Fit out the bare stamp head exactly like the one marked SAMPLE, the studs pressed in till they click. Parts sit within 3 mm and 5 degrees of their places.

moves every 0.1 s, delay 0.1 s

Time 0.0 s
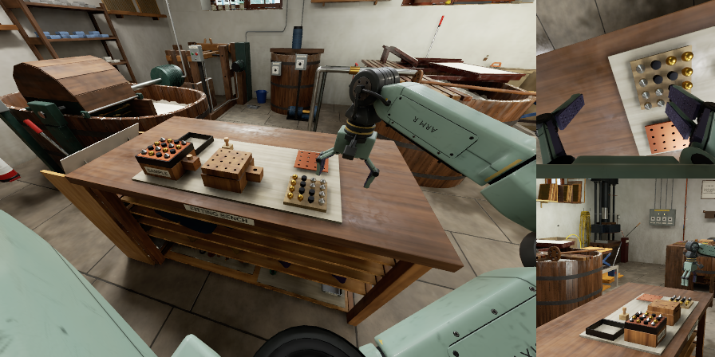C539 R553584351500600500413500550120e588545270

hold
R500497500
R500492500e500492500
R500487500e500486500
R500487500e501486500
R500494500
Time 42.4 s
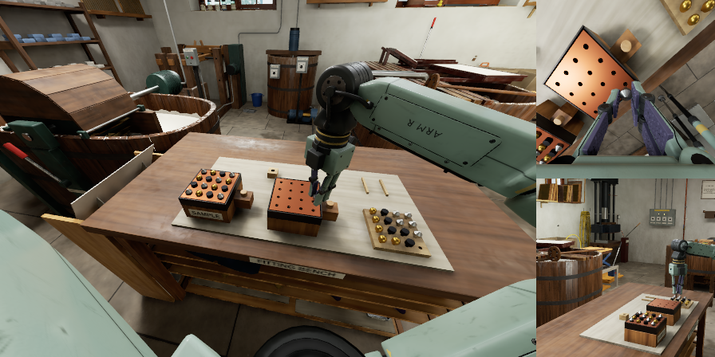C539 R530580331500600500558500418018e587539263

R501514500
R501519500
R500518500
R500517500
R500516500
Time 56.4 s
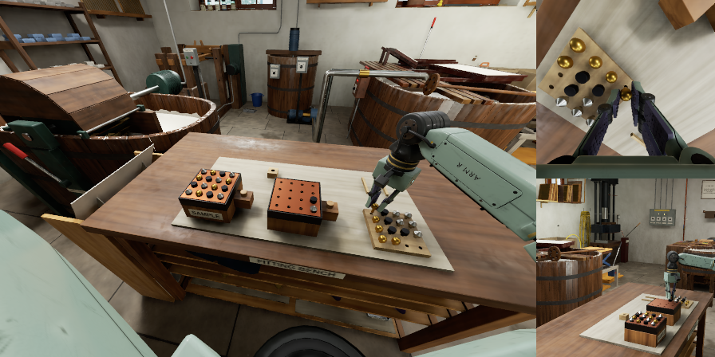C539 R583601344500600500442500581018e595557255

R481457502
R466465503
R455476504
R449482504
R446488504
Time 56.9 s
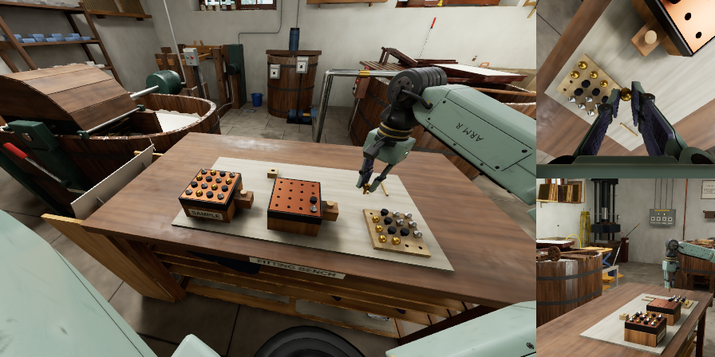C539 R567582345500600500442500581018e591547260

R446492505
R447496505e488487520
R449499504e487487520
R457501504e489492519
R471502503e495503517
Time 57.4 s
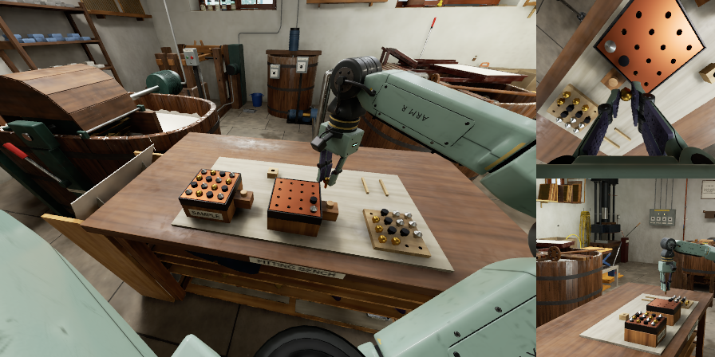C539 R539579347501600500442500581018e584539270

R486501501e499506511
R495500500
hold
hold
R501510500
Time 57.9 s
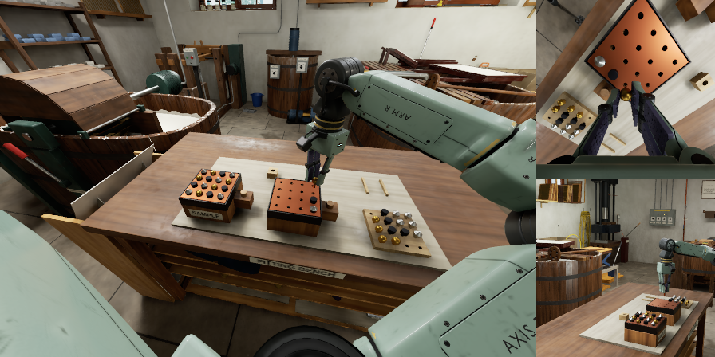C539 R533580347500600500442500581018e583540275

R501519500
R501521500
R500517500
R500516500
R500516500
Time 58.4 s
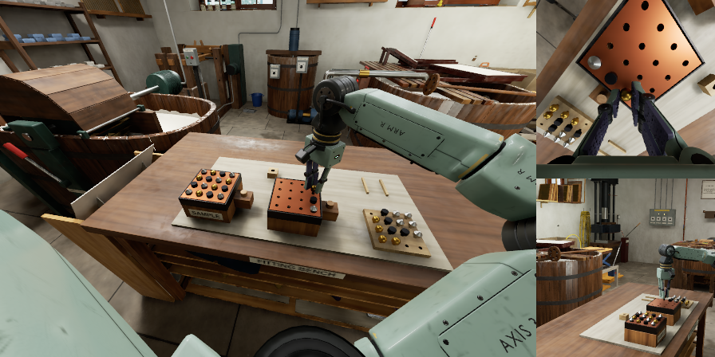C539 R533589347500600500442500581018e585543275

R500513500
R500509500
R499509500
R499508500
R499503500
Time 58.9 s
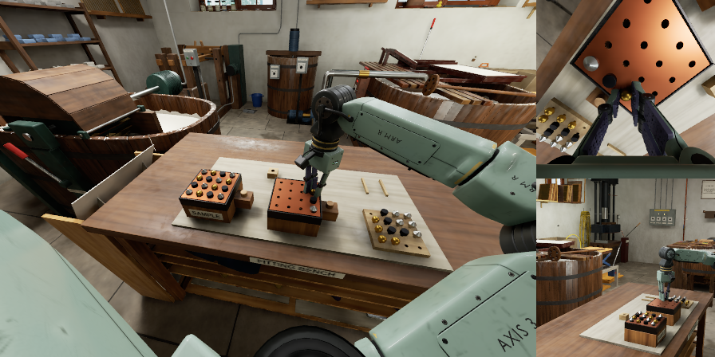C539 R533592348500600501442499582018e586546275

R499498499
R499497499
hold
hold
R499497500499500500514
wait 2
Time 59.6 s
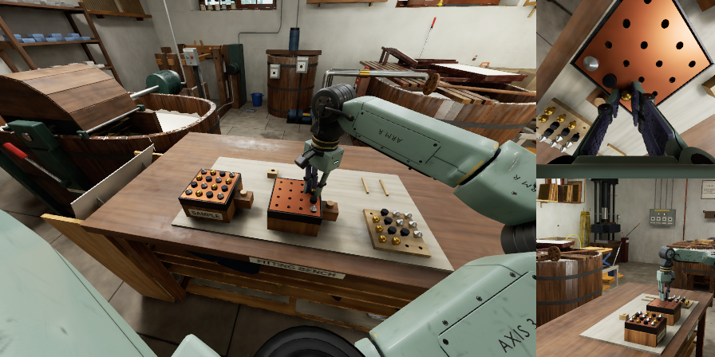C539 R533591347500600500442500582018e586545275

hold
hold
hold
hold
hold
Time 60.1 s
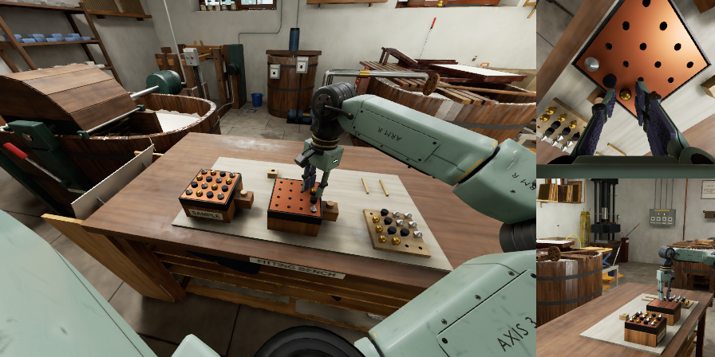C539 R533591347500600500442500582032e585545275

R500495500
R500486500
R505479499
R513477498
R526483498
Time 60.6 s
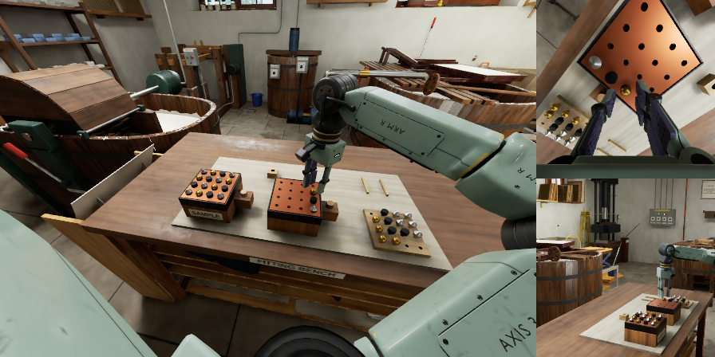C539 R534586347500600500442500581032e585543275

R540492496
R549500495
R552504495
R552507495e510510478
R552510495e508509481
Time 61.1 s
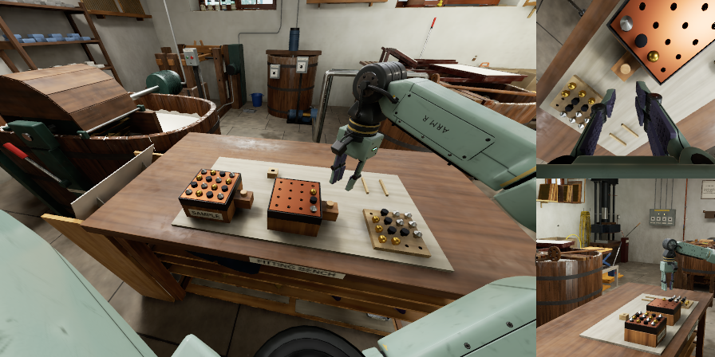C539 R554582345500600500442500581032e589546266

R550513495
R549515495
R547519495
R543523496
R533530497
